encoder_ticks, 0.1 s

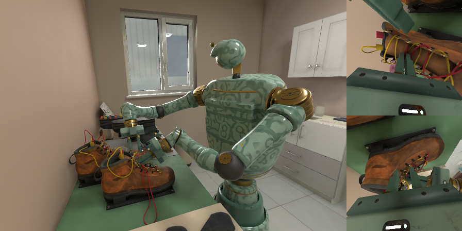R joints 67 46 -52 95 -126 105 107, 527 -207 942, 4 43 -90, -99 16 4, 28. L joints 63 -4 -85 91 24 -99 21, 531 -135 918, 86 -19 -46, -46 7 -89, 4. Torso joints 298. Base. Camera 710 511 1280, -47 -85 -22, -87 49 -3
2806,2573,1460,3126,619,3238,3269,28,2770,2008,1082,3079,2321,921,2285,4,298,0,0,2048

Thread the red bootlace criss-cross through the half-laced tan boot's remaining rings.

2804,2571,1460,3125,618,3236,3269,28,2771,2004,1082,3074,2320,921,2284,0,298,0,0,2048
